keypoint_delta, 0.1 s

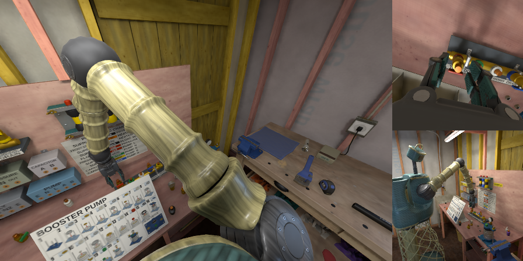R -474 691 465, 1 100 1, 75 -1 67, 48. Base. Head -49 35. Camera 821, 0 58 81, 100 0 0

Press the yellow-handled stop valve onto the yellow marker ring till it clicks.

R501502501491499490508499505 B500500500 E500500
